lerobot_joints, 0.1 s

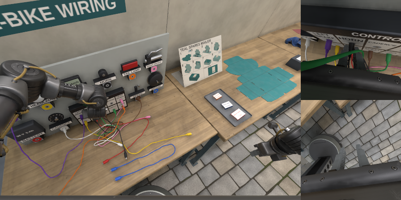R joints 84 81 -121 120 -51 -21 -65, 319 -491 953, 10 1 -99, 10 -99 0, 28. L joints 80 23 -128 90 -69 -44 10, 560 339 920, 43 46 -78, 46 -85 -25, 14. Torso joints 905. Base. Head 0 52. Camera 121 -3 1594, 62 0 -78, 0 -100 0
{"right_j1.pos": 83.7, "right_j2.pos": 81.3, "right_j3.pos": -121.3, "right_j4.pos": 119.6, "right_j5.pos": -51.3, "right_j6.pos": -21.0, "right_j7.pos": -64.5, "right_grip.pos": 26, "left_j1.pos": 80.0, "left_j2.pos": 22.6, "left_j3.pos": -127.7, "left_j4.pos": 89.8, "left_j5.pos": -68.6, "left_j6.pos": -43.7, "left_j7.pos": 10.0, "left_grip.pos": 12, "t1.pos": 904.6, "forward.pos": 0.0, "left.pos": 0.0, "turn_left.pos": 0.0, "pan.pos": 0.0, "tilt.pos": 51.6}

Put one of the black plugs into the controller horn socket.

{"right_j1.pos": 83.7, "right_j2.pos": 80.4, "right_j3.pos": -121.3, "right_j4.pos": 119.2, "right_j5.pos": -51.5, "right_j6.pos": -20.9, "right_j7.pos": -63.9, "right_grip.pos": 26, "left_j1.pos": 79.3, "left_j2.pos": 23.5, "left_j3.pos": -126.7, "left_j4.pos": 86.3, "left_j5.pos": -66.2, "left_j6.pos": -44.6, "left_j7.pos": 5.3, "left_grip.pos": 0, "t1.pos": 905.4, "forward.pos": 0.2, "left.pos": 0.0, "turn_left.pos": 0.0, "pan.pos": -0.1, "tilt.pos": 51.6}
